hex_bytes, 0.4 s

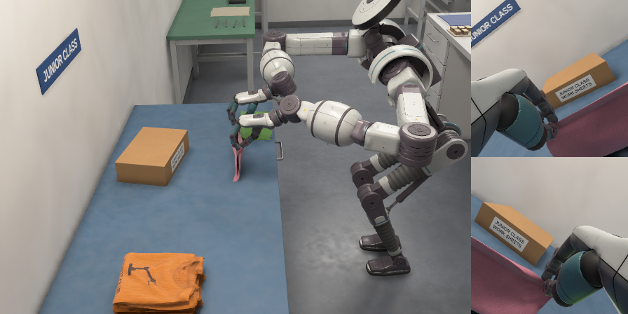R -34 972 1940, -42 91 1, -91 -42 2, 0, tips 21 53 151, 30 68 154, 6 67 153. L -21 955 1710, -42 91 1, 91 42 -3, 0, tips 23 -51 151, 31 -68 154, 6 -64 152. Base. Camera 1892, -2 51 86, 100 4 0

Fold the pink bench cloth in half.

8018087ED800800800FFF800800800800800800800800800800800800800800800FFF800800800800800800800800800800800800
